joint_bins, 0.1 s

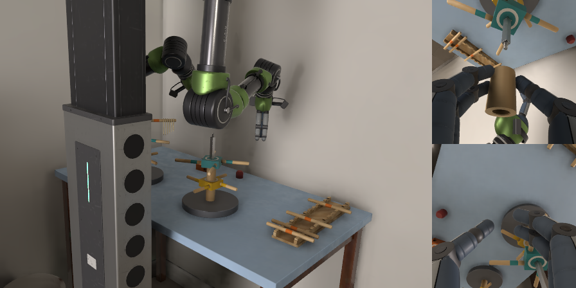R joints -11 -13 121 18 -71 154, 422 -119 253, 0 1 -100, -80 -61 -1, 24, tips 0 -21 145, 12 20 147, -12 20 147. L joints -79 -22 137 -53 -110 -62, 258 -25 337, 39 -35 -85, 66 75 0, 24, tips 0 21 145, 12 -20 146, -12 -20 146. Torso joints 817. Base. Camera -699 -926 582, 72 65 -26, 68 -73 4

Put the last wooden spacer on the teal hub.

128 128 128 128 128 128 49 128 128 128 128 128 128 128 128 128 130 129 124 131 130 129 18 128 128 128 128 128 128 128 127 128 128 128 128 128
